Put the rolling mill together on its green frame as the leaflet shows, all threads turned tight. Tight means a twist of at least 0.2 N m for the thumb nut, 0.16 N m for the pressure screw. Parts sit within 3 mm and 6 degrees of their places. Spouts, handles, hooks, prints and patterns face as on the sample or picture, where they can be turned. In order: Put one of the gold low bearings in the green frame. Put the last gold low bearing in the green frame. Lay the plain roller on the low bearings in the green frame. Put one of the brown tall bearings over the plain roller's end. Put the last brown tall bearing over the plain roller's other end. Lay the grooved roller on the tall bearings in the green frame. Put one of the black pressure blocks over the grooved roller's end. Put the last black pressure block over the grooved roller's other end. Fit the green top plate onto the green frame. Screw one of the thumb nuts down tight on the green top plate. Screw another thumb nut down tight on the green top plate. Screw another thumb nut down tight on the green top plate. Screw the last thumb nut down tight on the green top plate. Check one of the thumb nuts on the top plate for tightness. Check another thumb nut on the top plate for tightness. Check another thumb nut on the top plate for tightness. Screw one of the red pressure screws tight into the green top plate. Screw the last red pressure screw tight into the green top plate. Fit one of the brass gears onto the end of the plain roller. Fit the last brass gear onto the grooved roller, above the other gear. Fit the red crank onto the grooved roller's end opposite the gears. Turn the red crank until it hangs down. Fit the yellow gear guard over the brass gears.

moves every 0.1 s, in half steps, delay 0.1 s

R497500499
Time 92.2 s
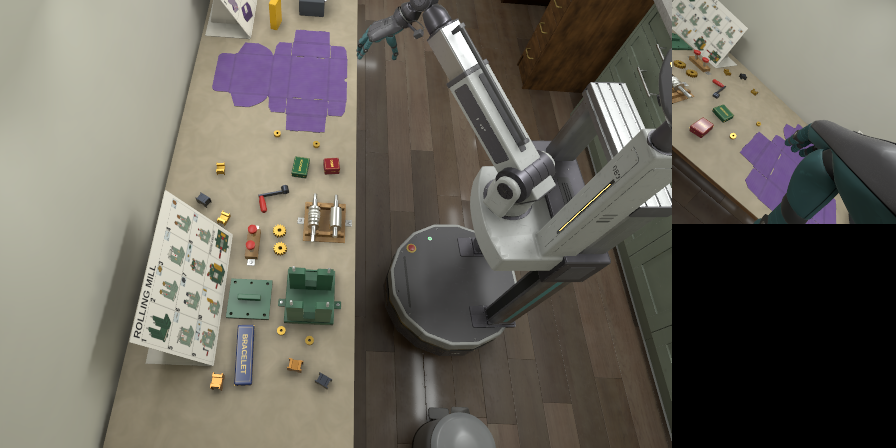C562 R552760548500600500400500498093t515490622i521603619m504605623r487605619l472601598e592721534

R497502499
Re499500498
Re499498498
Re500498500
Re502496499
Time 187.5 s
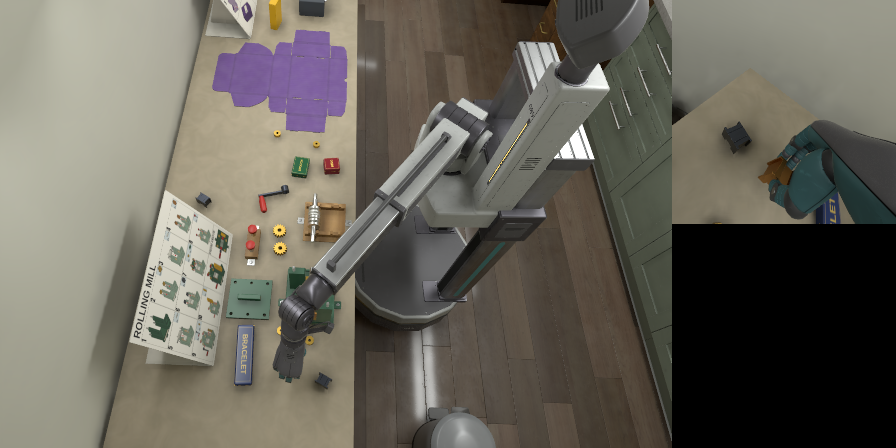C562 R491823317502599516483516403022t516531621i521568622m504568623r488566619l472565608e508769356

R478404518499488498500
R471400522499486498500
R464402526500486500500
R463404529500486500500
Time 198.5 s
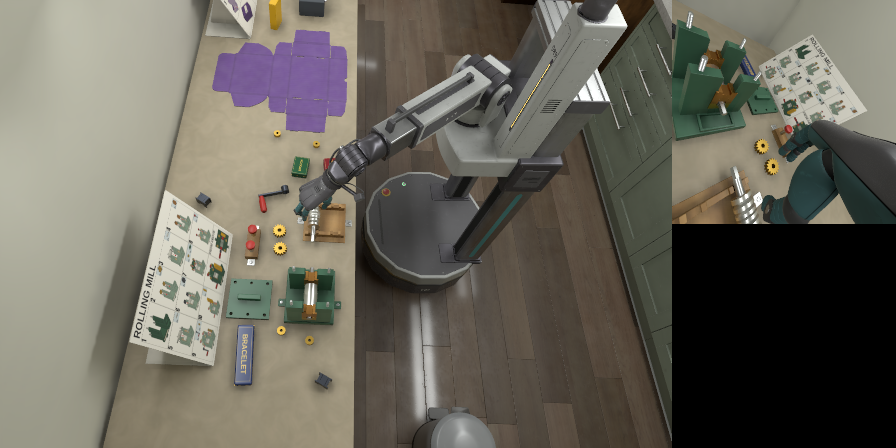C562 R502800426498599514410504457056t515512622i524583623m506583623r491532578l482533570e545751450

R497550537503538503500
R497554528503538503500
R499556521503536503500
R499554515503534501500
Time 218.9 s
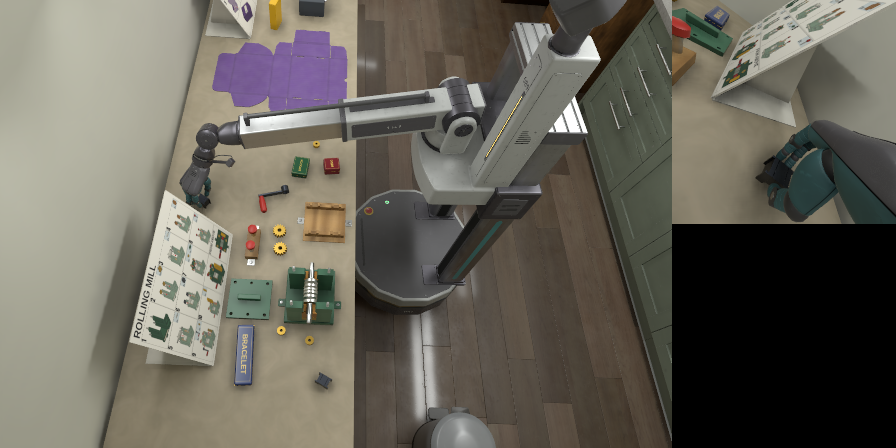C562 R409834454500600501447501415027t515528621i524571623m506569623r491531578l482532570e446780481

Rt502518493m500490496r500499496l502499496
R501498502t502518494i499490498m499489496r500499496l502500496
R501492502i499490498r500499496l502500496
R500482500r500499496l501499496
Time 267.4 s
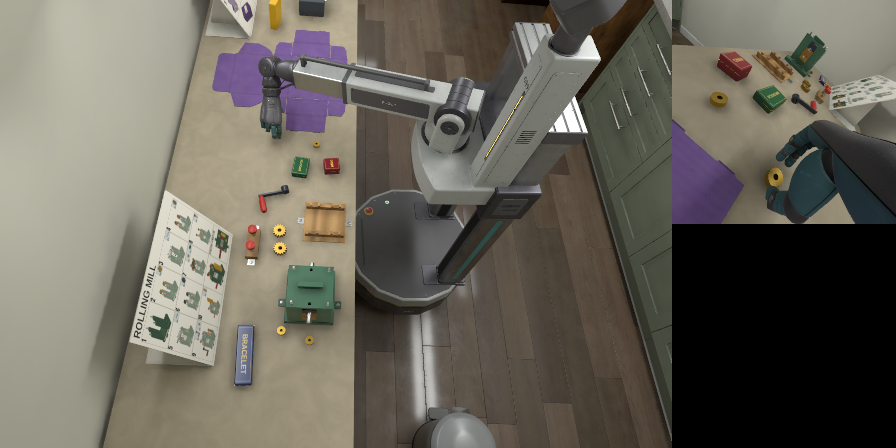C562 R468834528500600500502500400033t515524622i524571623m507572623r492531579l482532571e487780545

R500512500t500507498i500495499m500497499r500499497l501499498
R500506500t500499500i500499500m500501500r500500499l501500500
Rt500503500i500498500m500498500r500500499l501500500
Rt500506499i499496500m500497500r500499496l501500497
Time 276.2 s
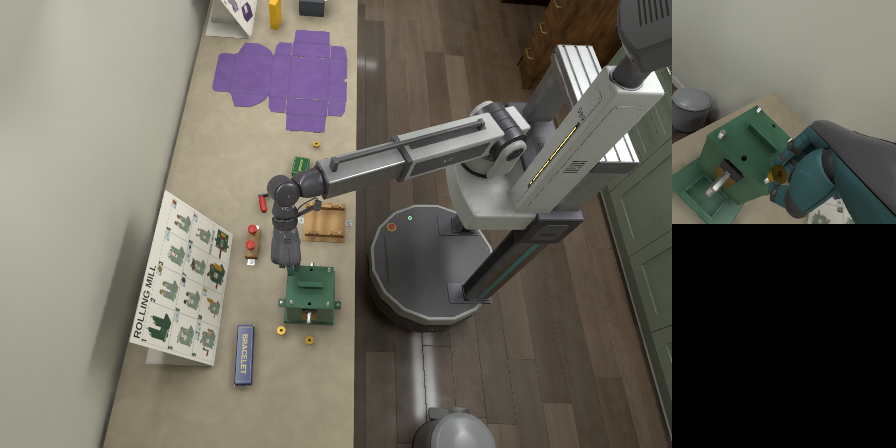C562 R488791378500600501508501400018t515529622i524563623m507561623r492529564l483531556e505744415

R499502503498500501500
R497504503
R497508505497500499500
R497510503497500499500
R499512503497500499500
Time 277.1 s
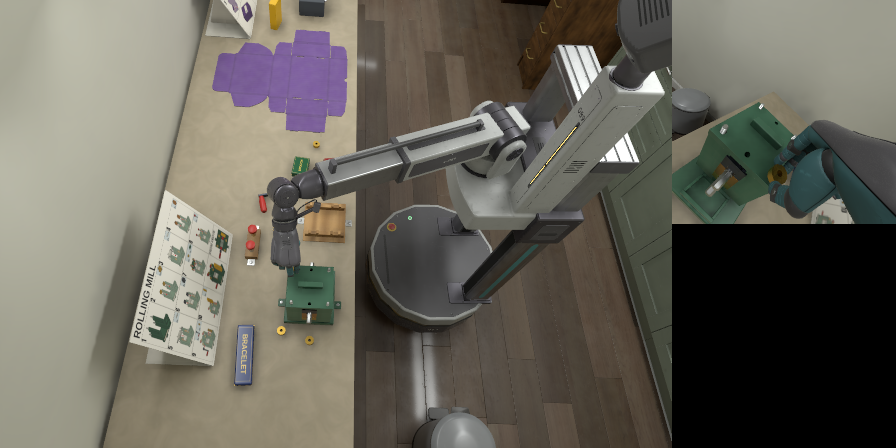C562 R488795378501600498508498400018t515529622i524563623m507561623r492529564l483531556e505748416

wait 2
Ri499494499
hold
Rt502511497
Rt502513496i499493498m499493497
Rt502514495
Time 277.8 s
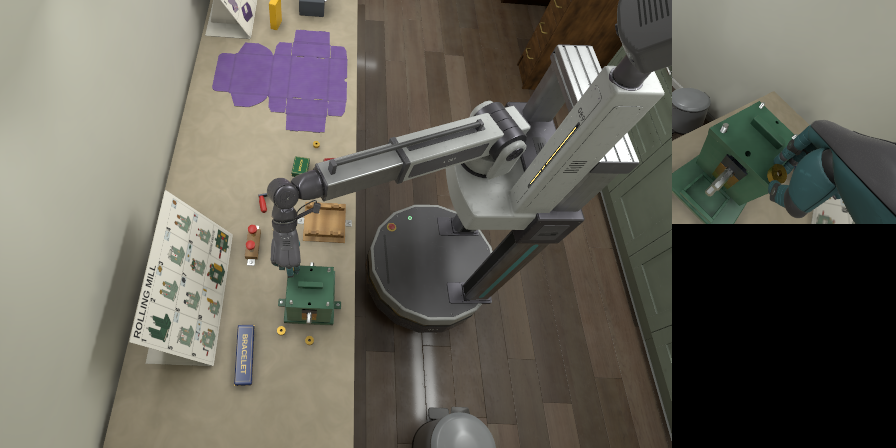C562 R488796378501600498508498400018t515530622i524563623m507561623r492529564l483531556e505748416

Ri498492498
R501500504503500501500m500493497
R502502506505508503500
R501502504504546501500
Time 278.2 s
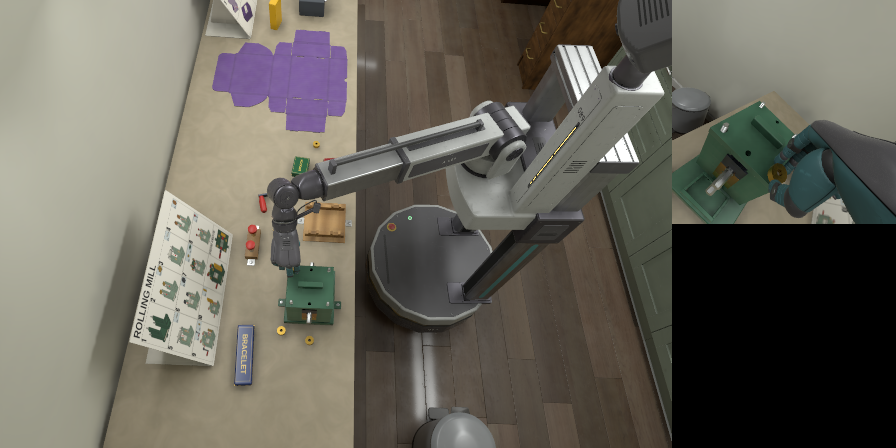C562 R488796378500600499508499400017t515531622i524564623m506561623r492529564l483531556e505748416

R501502504504588499500
R501502504502608499500
R501502504500614500500
R501502504500614500500
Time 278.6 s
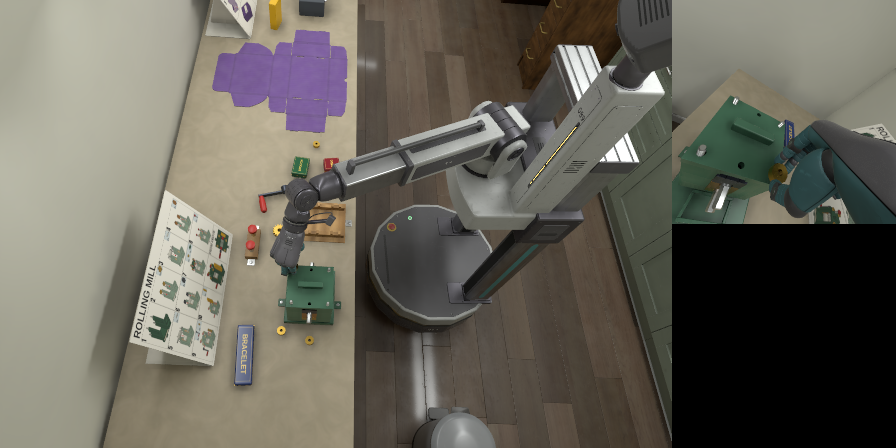C562 R488796378501600502457502410017t515531621i524564623m506562623r492529564l483531556e519748415

R501502504500614500500
R501502502501612502500
R501502502503614501500
R500502500502614499500
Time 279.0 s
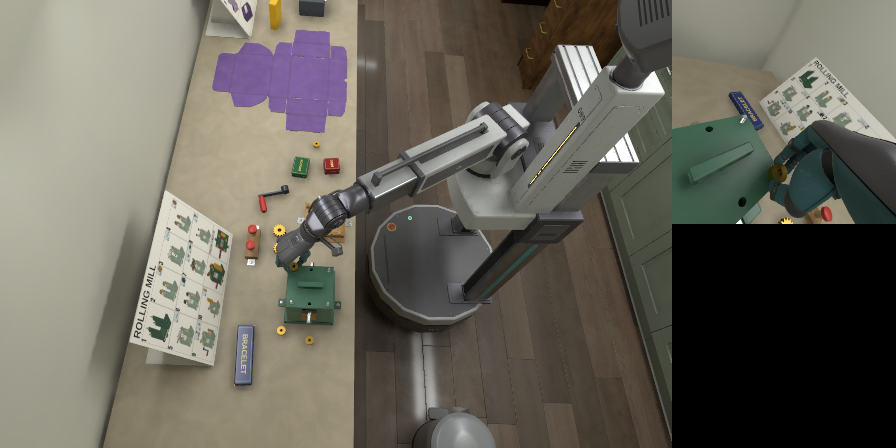C562 R488796379502600500405502470017t516531621i524564623m506561623r492529564l483531556e534748404

R498502501502614499500
R498504501503614501500
R498504501502614499500t501510497i499494499m500495498r500500499
R498502501502614499500t500504499i500498499m500499499
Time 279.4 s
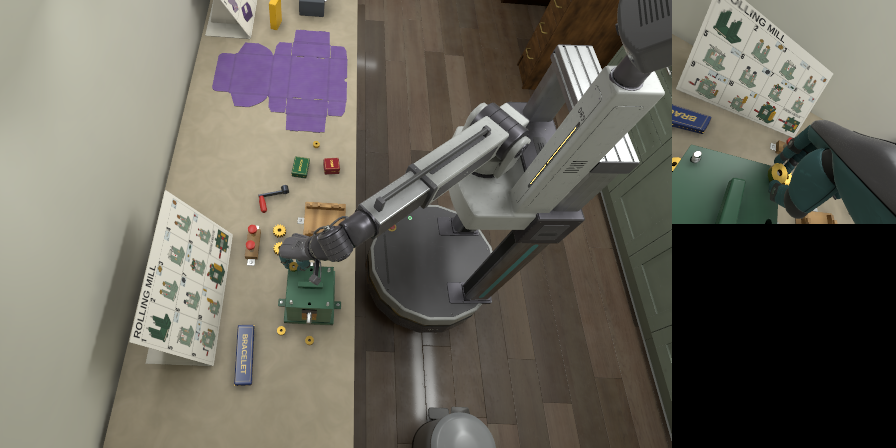C562 R488796379501600499413502550017t515530621i523563623m506560623r492529564l483531556e533748385

R496502501502600499500t501500500i500501500m500501500r499500500
R496502501502524499500t501500500i500502500m500501500r499500500
R496502501501440497500i500502500m500501500r500501500
R499500504500396500500t501500500i500502500m500501500r500500499
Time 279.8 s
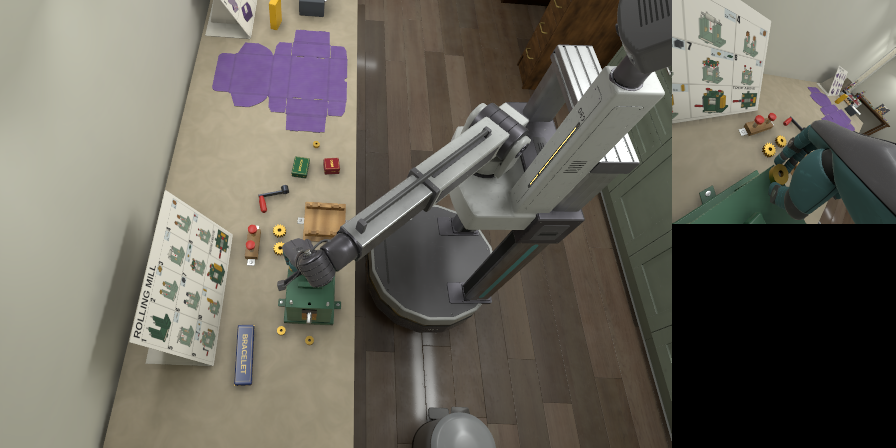C562 R488796378500600499454501589021t514528622i524564623m506563623r491529564l482531556e523748373

R499500503500386500500t500498499i500503500m500503500
R501500502501386502500t500496499i500504500m500507499r500500503l500500504
R500500500498386501500t500496500m500507500r500499506l500500505
R499498503496384501500t500498500i500502500m500504500r500501509l500501510
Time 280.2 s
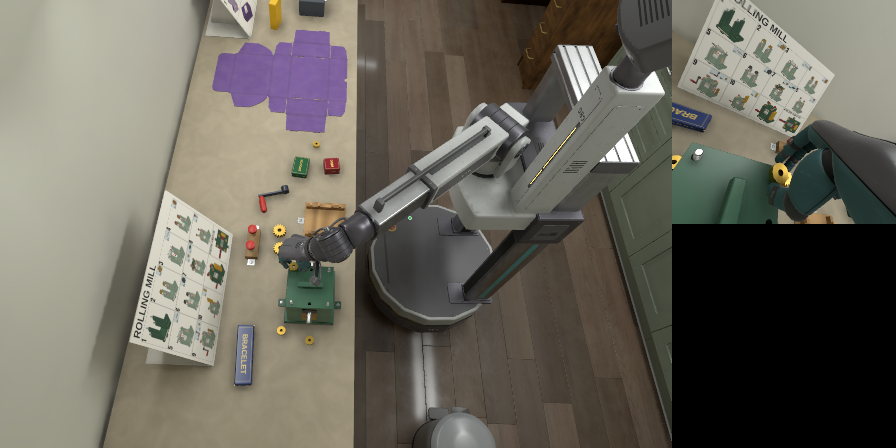C562 R488796379502600501405502530026t515526621i524568623m506566623r492529565l482531557e535748389

R497498503496386501500t500501500i500501500l500501505
R497498503496386501500t500501500r500502505
R496498501498386501500t500501501i500499500m500498500r499502505l500501506
R496498501498386501500t499504501i500496500m500495500
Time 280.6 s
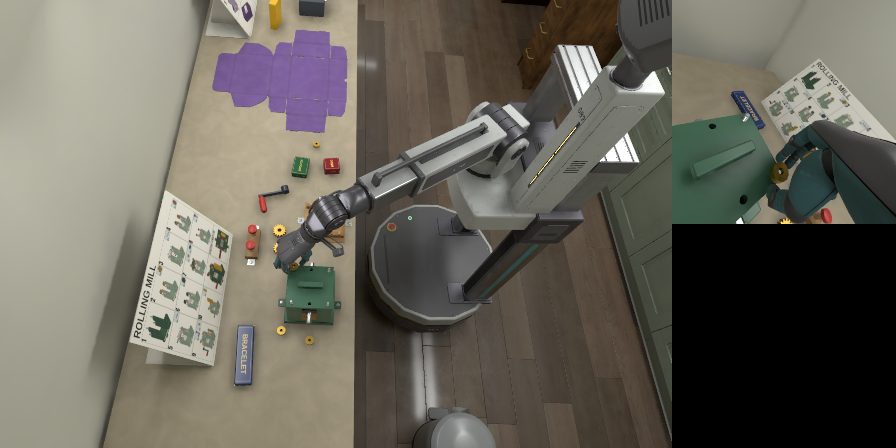C562 R489796379502600502414502449030t516525621i524570623m506570623r492530574l482531564e531748408

R497500503497386499500
R499500503497384499500t500505500i500496500m500495500
R498500501496400499500t500505500i500497500m500496500
R498498501497478499500t500503499i500498500m500499500r500500499
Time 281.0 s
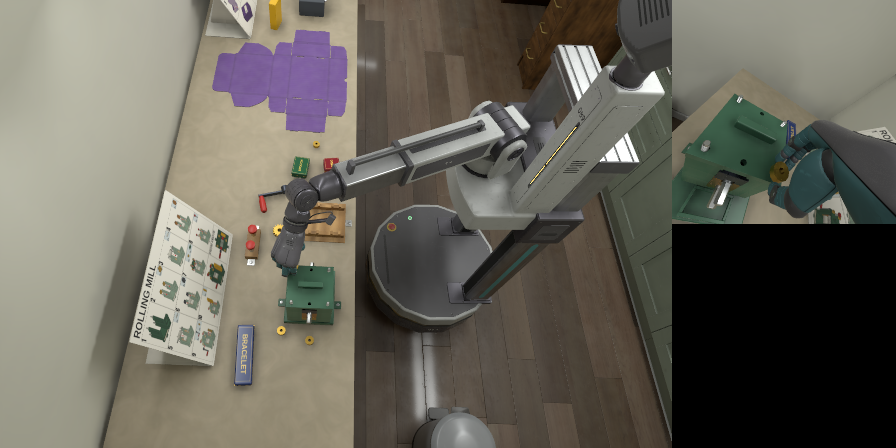C562 R488796379499600503480502402023t515528622i524567623m506566623r491531579l482532570e514748416

R499500503499562496500t501507497i499497499m500497498r500499497l501500499
R501500504499604498500t501511496i499494499m500496498r501499496l501499496
R501500502500614500500i499494498m500495497r501499496l502499496
R500498500500614500500t502510497i499493499m500494498r500499496l502499496
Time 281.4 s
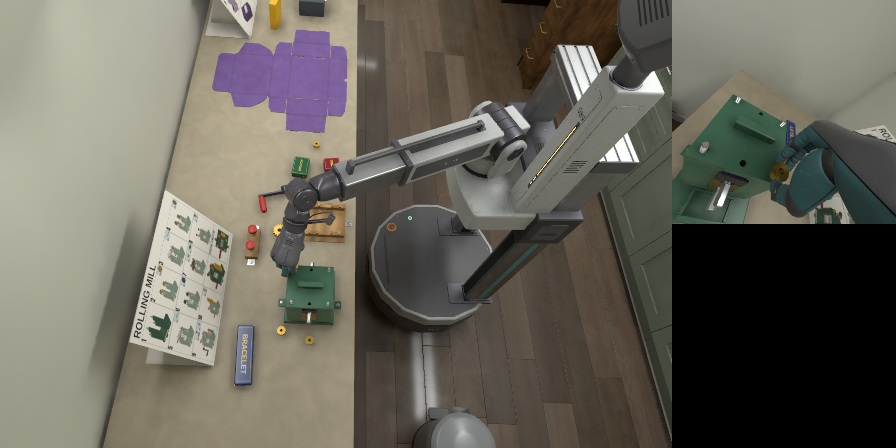C562 R488796379501600502459502409018t514532621i524566623m506564623r491531577l482532568e519748415

R498498501498614501500r500499496l501500496
R498500501500614500500t503511496i499493498m500493498r500499496l501499496
R498500501501616502500i499493498r500499496l501499496
R498500501501616502500m499494498r500499496l500500497
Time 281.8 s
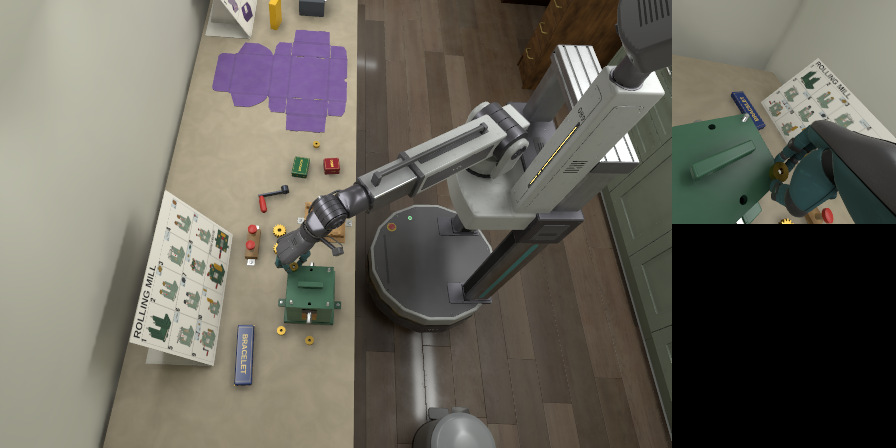C562 R489796379502600500405502469017t514532621i524565623m507563622r492530572l484531563e533748404

R498500501503616501500
R496500501502616499500r500499496l500500498
R496500501502616499500t502509497i499495499m500497499l500500499
R496500501502616499500t501503499i500499500m500499500r500501500
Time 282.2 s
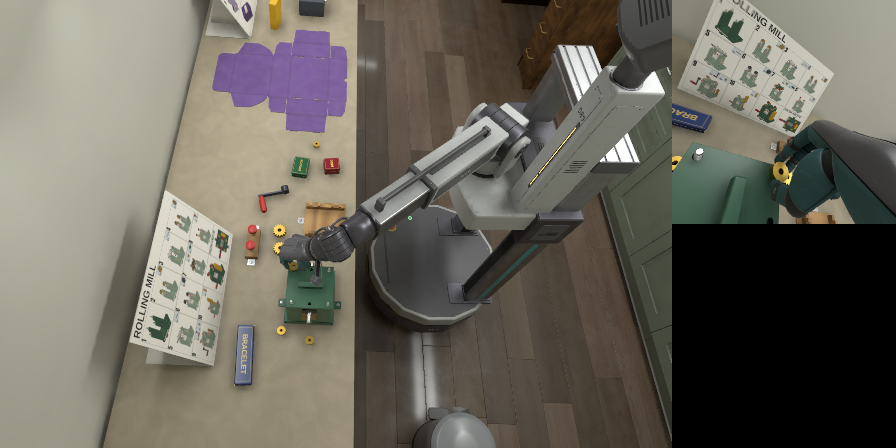C562 R489796379501600499413502549017t515531621i524564623m506562622r492529569l484530559e533748385

R494500502502600499500t500501500i500501500m500501500r500501502l500500501
R494500502502524499500t501500500m500501500
R497500503502440499500t501500500i500502500m500502500r500500501
R499498504500396500500i500502500
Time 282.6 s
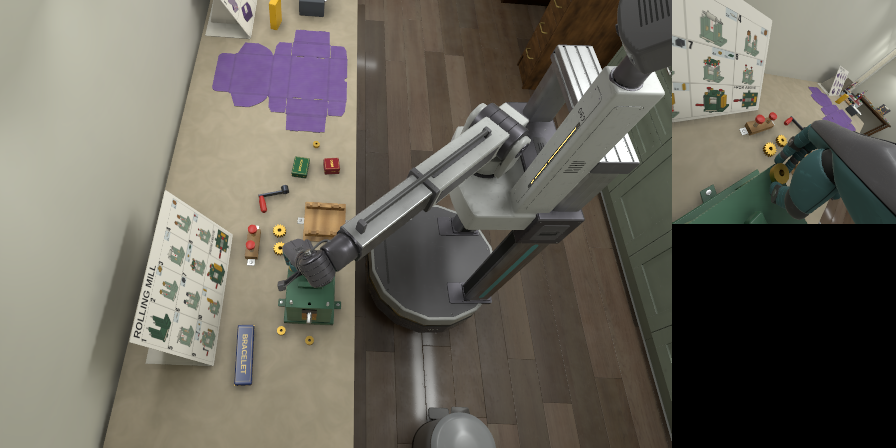C562 R488796378500600499453501588020t513529622i524565623m506563622r492529569l483530559e524748373

R499498503500386500500t500499499i500504500m500503500
R499498503501386502500t500498499i500502500m500503500
R498500501499386503500
R499500503498386501500t500499500m500502500r500500502l500500504
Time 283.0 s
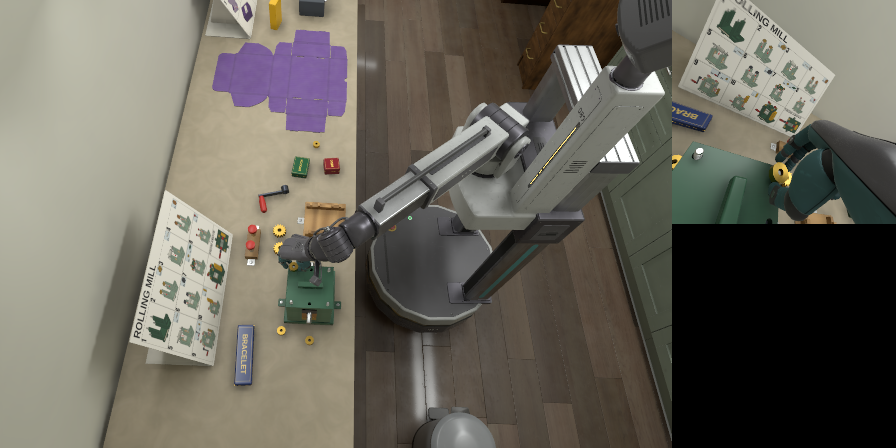C562 R489796379502600501404501529025t515527621i524568623m506566622r492529570l483530559e535748389

R497498503498386501500t500499501i500501500m500502500r500501505l499501507
R496498501496386501500m500502500r500501503l500500504
R496498501496386499500t500499501r500501503l499502506
R496498501497386499500r499501503l500501505
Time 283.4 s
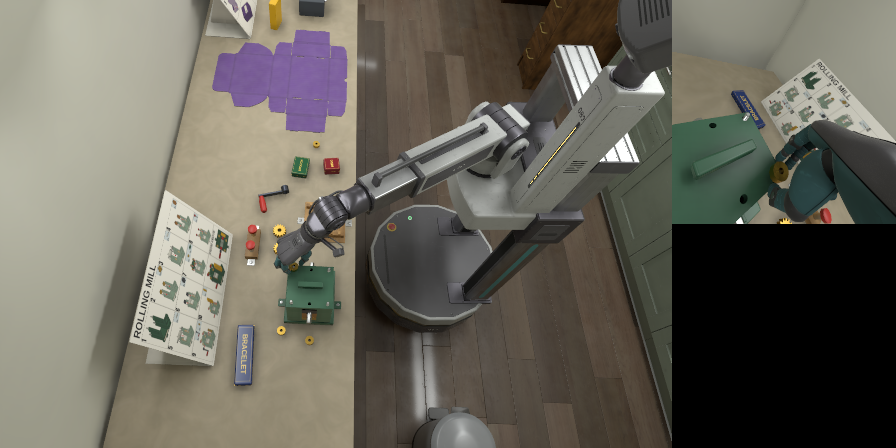C562 R489797379501600502414502449028t515526622i524569623m506569622r492530574l483530564e531748408

R496498501497386499500t500502500i500501500r499501504l499502506
R496500501497384499500t501506500i500498500m500496500
R497500503497392499500i500497501l500501502
R496498501497432499500t500505500i500497500
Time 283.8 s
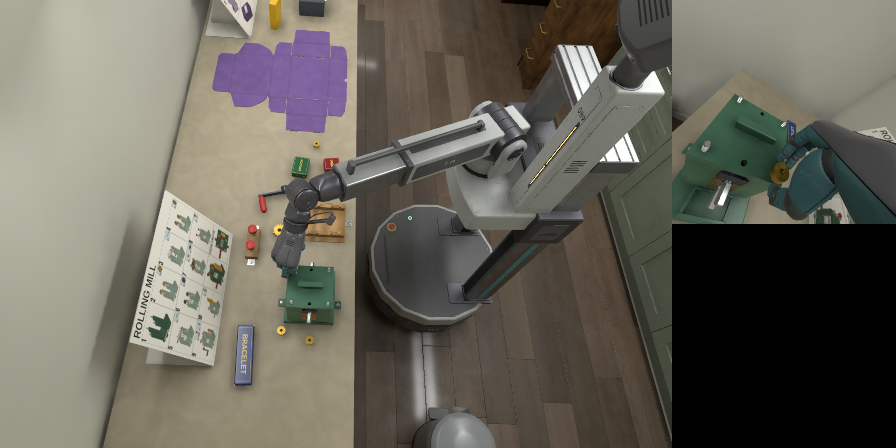C562 R489796379499600503480502402026t515528622i524569623m506568622r491531578l482532570e514748416

R498498501497474497500t500503500i500496500m501501500
Rt500501499m501500500
Rt500507497i499495499m500497499r500500498l501500499
R499500503500508500500t501509497i499495499m499494499r500499496l501499496
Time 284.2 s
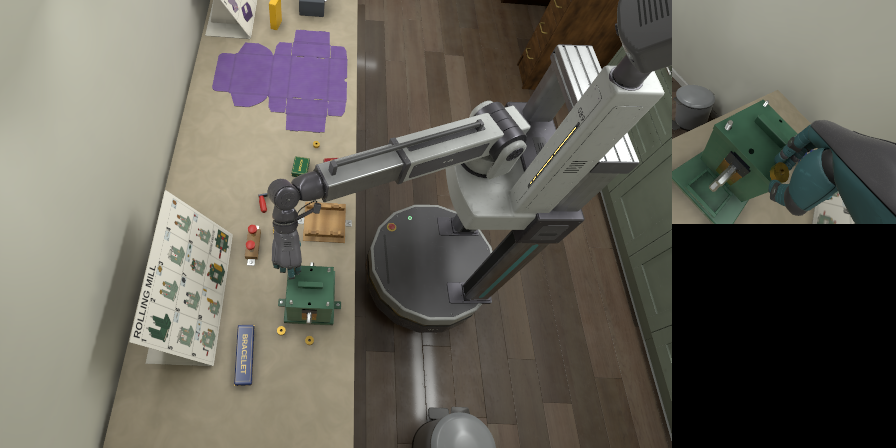C562 R488796379499600501510501401021t515531622i524566623m507567623r491531579l482532570e505748415

R499500503500546500500t501508498i499496499m500496499l502499496
R499498503502588499500t501508497i499496499m500496498r500499496l502499496
R499498503500610500500i499495499m500497499r500499496l502500496
R499500503500614500500t502509497i499494499m500495498r500499496l501499496
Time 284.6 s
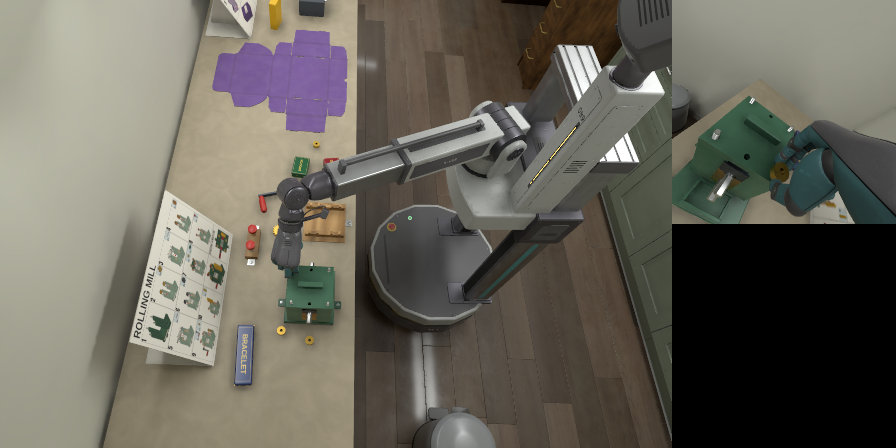C562 R488796379500600502478502402018t515532621i524565623m506566622r491530575l483531566e513748416

R499500503500614500500t502510497r500499496l501499496
R498500501501614502500t502512496i499493498m500494498r500499496l500499496
R498500501501614502500r500499496
R496500501501612502500r500499496
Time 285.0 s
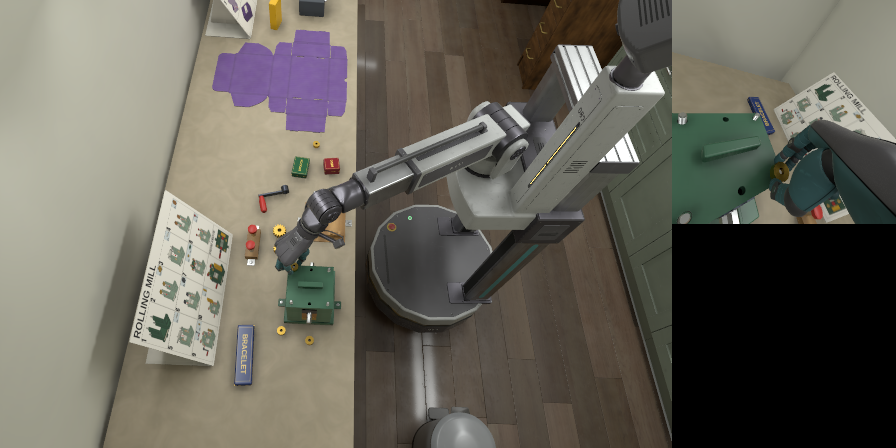C562 R489797379502600501413502451018t516532621i524565623m506565622r491529571l484530560e531748408

R497500503502614499500r500500496l500501499
R497500503502616499500i498494499r500500496l500501499
R497500503502616499500
R495500504504614499500t501509497i499495499m500497499
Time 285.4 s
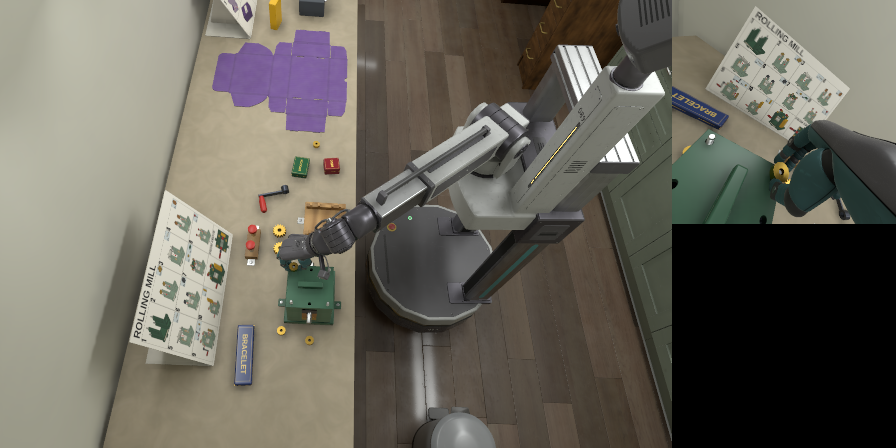C562 R489796378501600499405502531018t516532621i524564623m506564622r492529567l483531557e535748390

R495500504503614497500t500503499i500498500m500499500r500500501
R497500505503600497500t500501500i500501500m500501500
R497500505502524499500t501501500i500502500
R497500503502440499500t501501500m500502500
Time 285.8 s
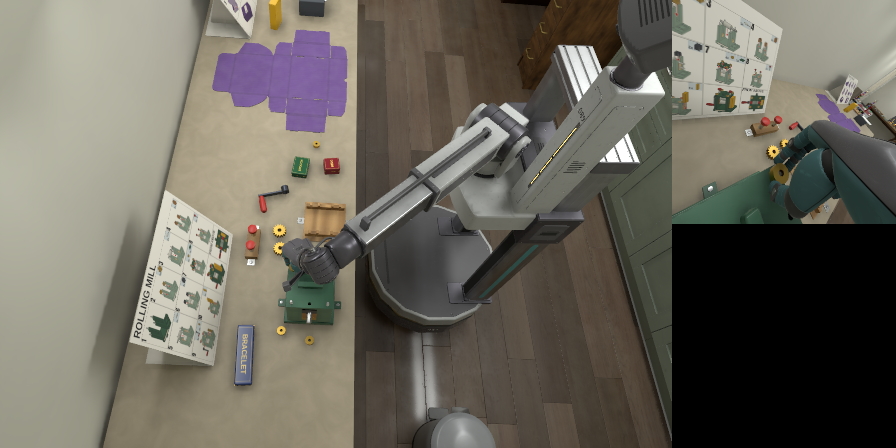C562 R489796378500600498455502589020t514529622i524564623m506564622r492528567l483531557e523748373

R499498504501396497500t501501499i500502500m500502500
R499500504502386499500t500499499i500503500m500503500
R499500503500384500500i500502500m500502500
R501500502500384500500
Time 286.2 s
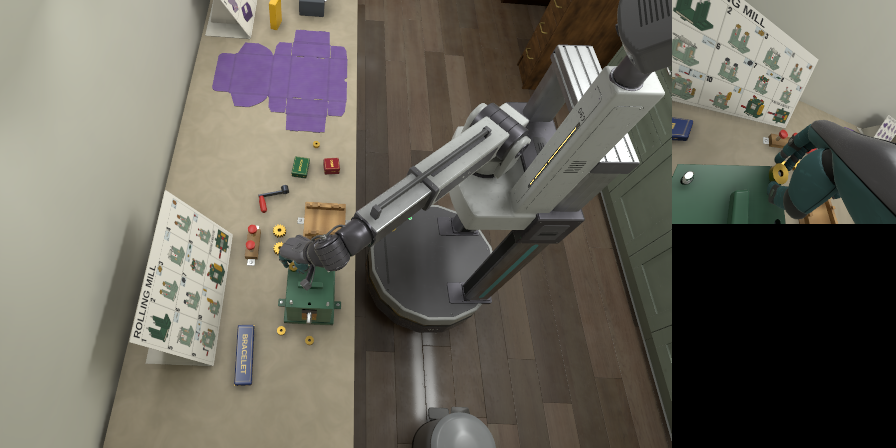C562 R488796379501600500413501549025t516527622i524567623m506567622r492528567l483531557e533748384

R499498503498384501500t500499500r500500502l500500502
R499498503498384501500t499498500i500501500m500501500r500501506l500499505
R497500503498384501500i500502500m500502500l499500508
R497500503498384501500t499501501i499500500m500500501r500503508l499502511
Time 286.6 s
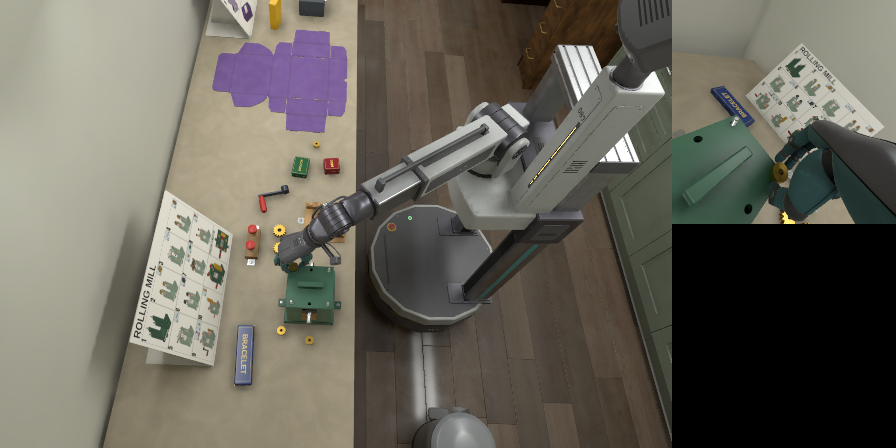C562 R489796379502600502405502468026t516527621i524568623m506568622r492529570l483531559e534748404

R497498503498384501500t500504501i499497500m500497501
R497498503497384499500
R496500501497384499500t500505500i500496500m500495500
R496500501497400499500t500502499i500499500m500499499
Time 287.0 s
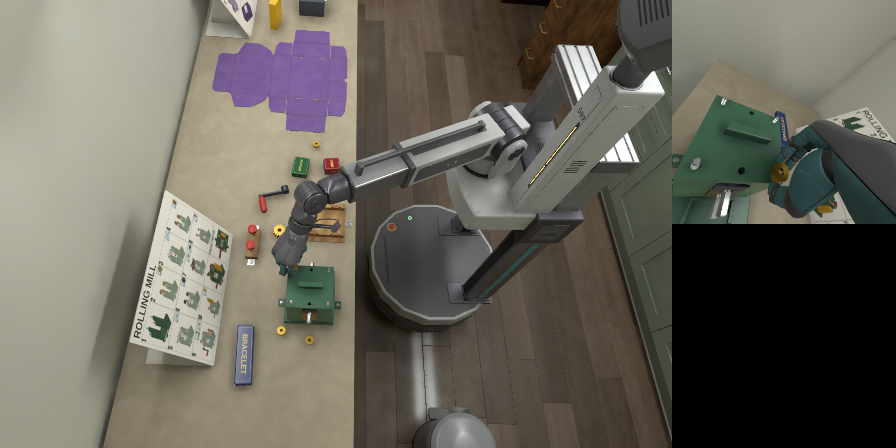C562 R489796379500600503460502409023t515529622i523567623m506567623r492532578l482532570e519748415

R499498503497476499500t500506498i500498500m500497499r500499498l501500499
R499498503497560499500t501511496i499496499m500495498r500499496l501499496
R501500502499604498500
R501500502499612498500t502510497i499495499m500495498r500499496l501499496
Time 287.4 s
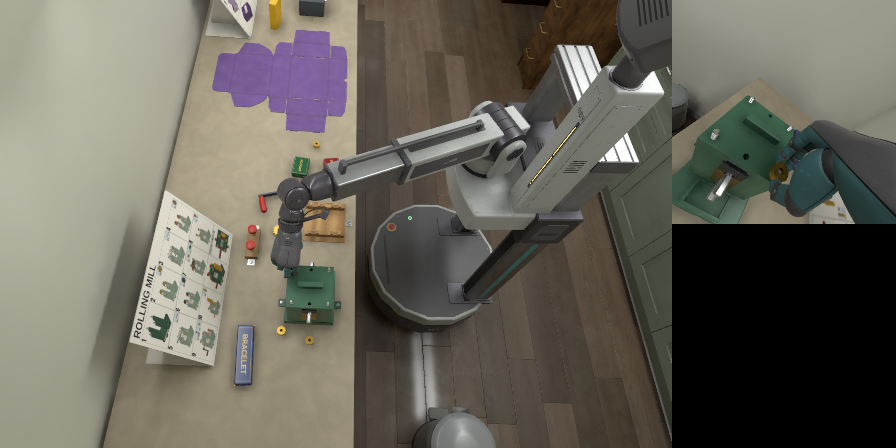C562 R488796379500600502478502403019t515532621i524566623m506565623r492531577l482532568e514748416

R500500500498614501500t502510497i499494499r500499496l502500496
R498500501500614500500m500495498r500499496
R498500501500614500500r500499496l501500496
R498500501503614501500r500499496l500499496
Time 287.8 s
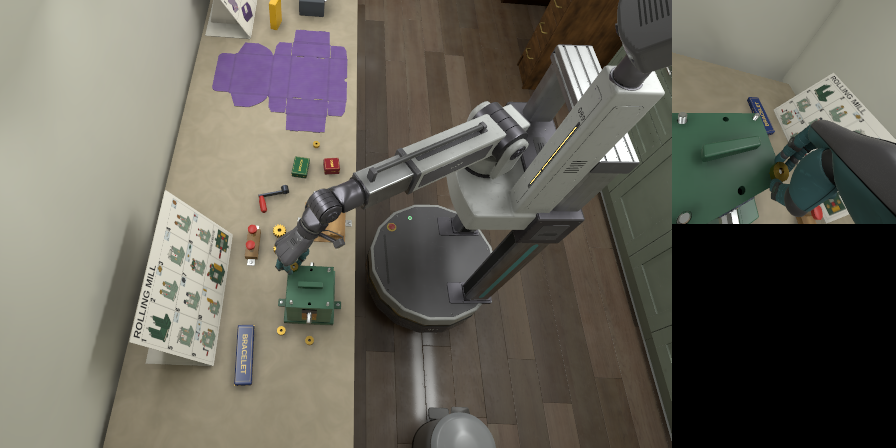C562 R489797379502600500413502450018t515532621i524566623m506565622r492530572l484531563e531748408

R496500501503614501500
R496500501502614499500r500499496l500500497
R497500503502616499500
R495500504504616499500t502509497i499496499m500497499
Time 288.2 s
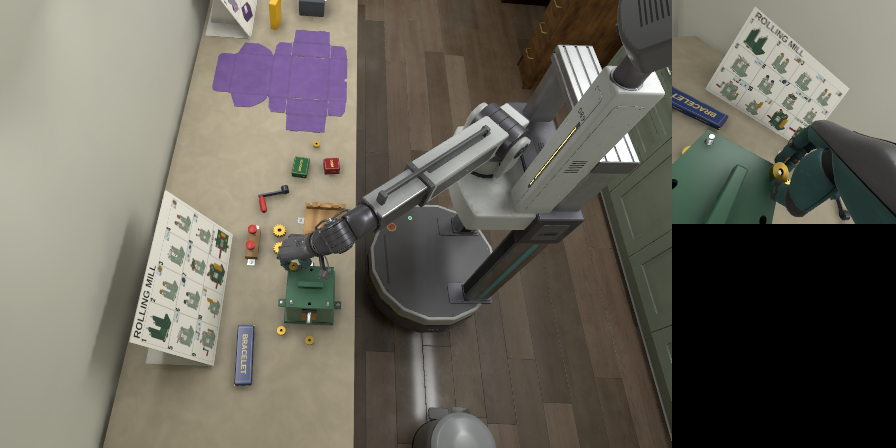C562 R489796378501600498405502531018t515531622i524565623m506564622r492529568l483530559e535748390

R495500504503614497500t500503499i500499500m500499500r500500501l500500501
R495500504503598497500t500501500i500501500m500501500r500501502
R496500501502524499500t501500500m500502500
R496502501502440499500i500502500m500503500
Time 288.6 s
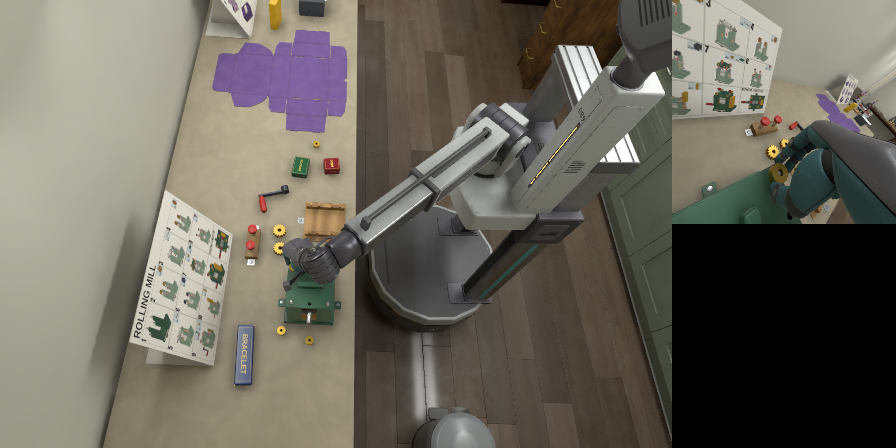C562 R489796379500600498455502589020t513529622i524565623m506563622r492529568l483531558e524748373

R499500504501396497500t502500499i500502500
R499498504502386499500t501498499i500504500m500503500
R499498503500384500500i500503500
R498500501498384501500
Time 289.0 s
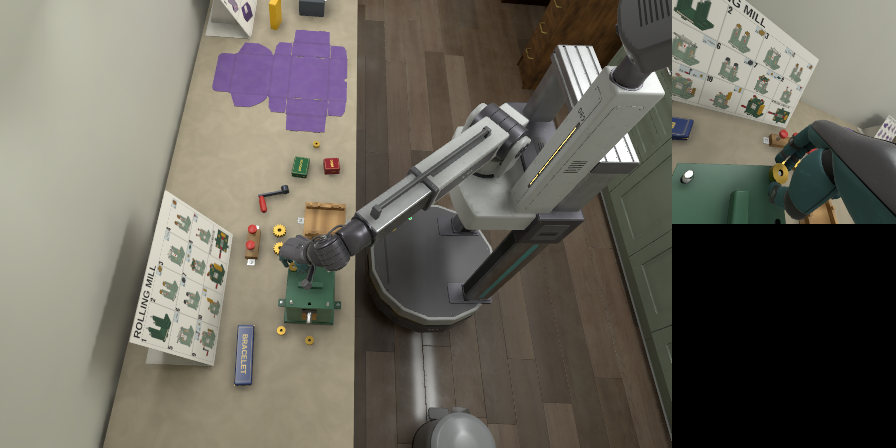C562 R488796379501600500413501549025t515527622i524568623m506566622r492529569l483531559e533748385

R499500503498386501500t500499500m500501500r500500503l500500505
R499500503498386501500t500499501m500502501r499501506l499501508
R497500503498384501500r499501507
R495498504498384501500r499502504l499501505
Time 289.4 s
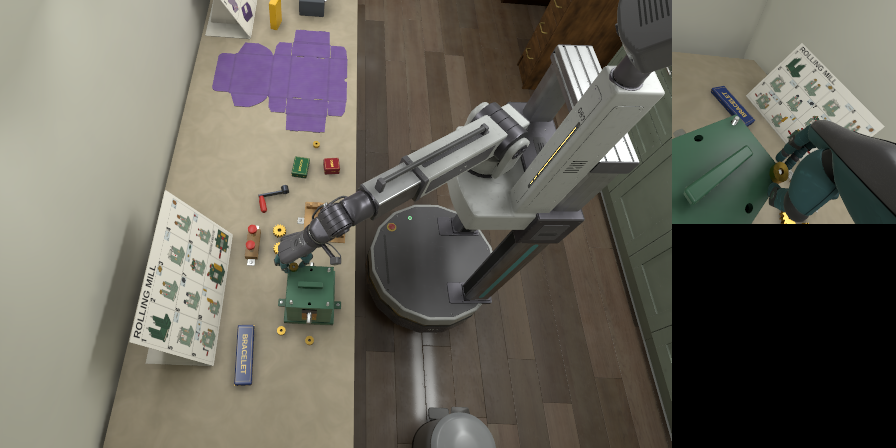C562 R489797379502600501405502468028t515526621i524570623m506569622r492529572l483531563e534748404

R496498501498386501500t500499500r500501503
R496500501497386499500t500502500i500499500m500499500r500501502l500501504
R496500501497384499500t500505500i500496500m500495500
R496498501497390499500i500496500
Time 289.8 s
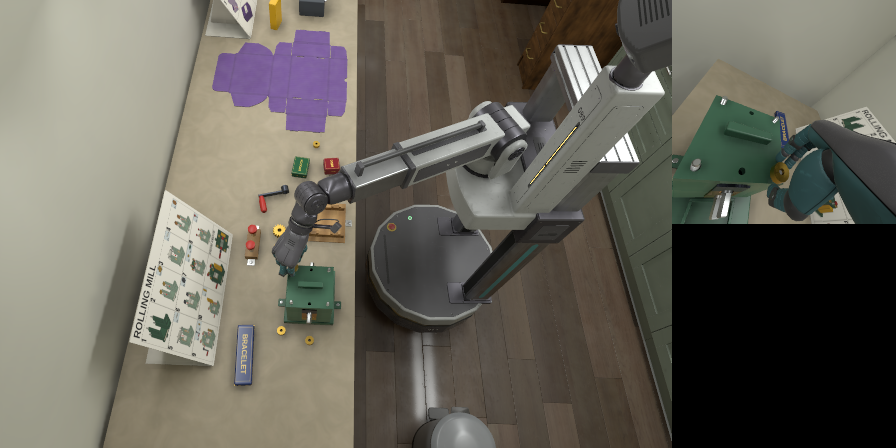C562 R489797379500600503459502409029t515526622i524570623m506570623r491531577l482532568e519748415

R496498501497430499500t500505500i500495500m500495500
R499498503497472497500t500504500i500495500m500501500l500500501
Rt500504499i500498500m500498499
R499500503t501509497i499497499m500495498r500499496l501499498
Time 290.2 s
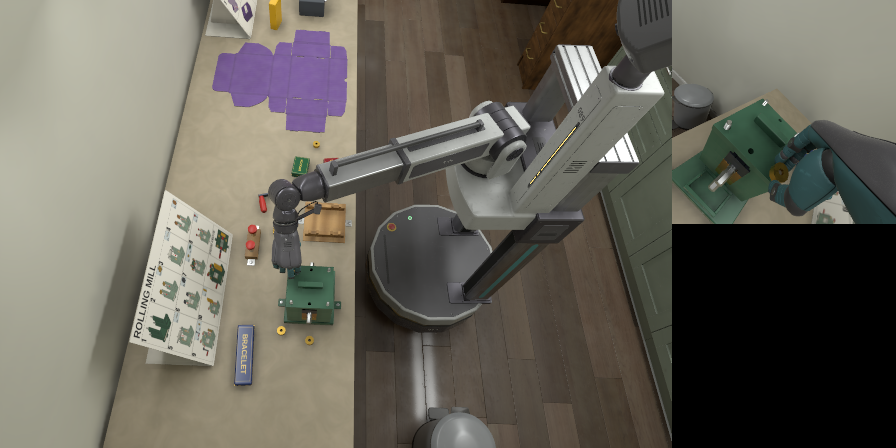C562 R488796378499600501510501400020t515530622i524565623m506566623r491532578l482532570e505748415

Rt502510496i499496499m500492497l502499496
Rt501507497i499497499m500494498r500499496
R498498501500524500500t501509497i499495499m500492498r500499496l502500496
R499498503502570499500r500499496l501499496
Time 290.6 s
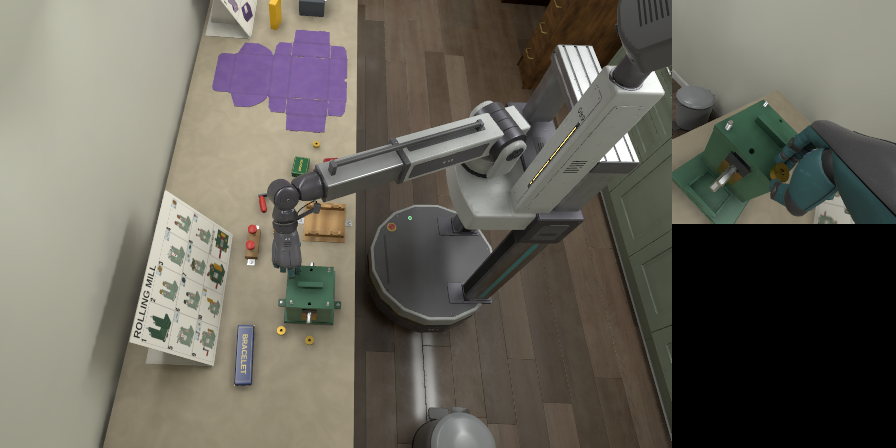C562 R488797379500600501510501401019t515532622i524565623m506566623r491531575l483531566e505748415

R499500503502602499500m499494498r500499496l501499496
R499500503500612500500t500510497m499493498r500499496l501499496
R499500503501614502500t500512497i499495499r500499496
R499500503501614502500t501513496i499494499m500492497r500499496l500500498
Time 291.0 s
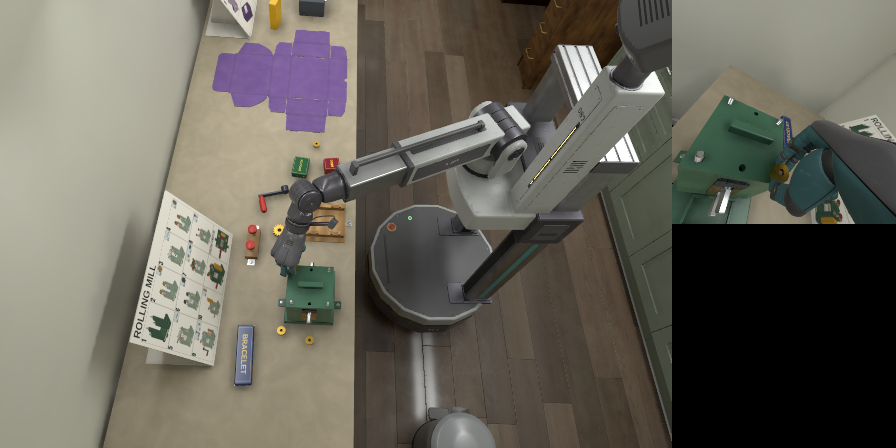C562 R489797378502600501450502414018t516531622i523564623m506565623r492529571l484530561e521748415

R499500503501614502500r500499496l500501498
R497500503500614500500r500500496
R497502503500614500500i499493498r500500496l500501499
R497502503502614499500t500513495
